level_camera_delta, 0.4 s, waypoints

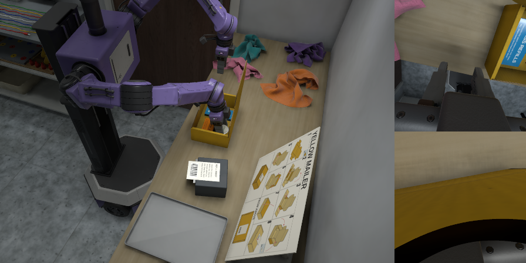R 116 945 812, 23 97 -7, -28 0 -96, 55. L 118 819 1063, 0 100 0, -28 0 -96, 40. Base. Camera 1766, 1 76 64, 100 -1 0

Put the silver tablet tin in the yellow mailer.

R500501500500500500511 L500500500 B500500500
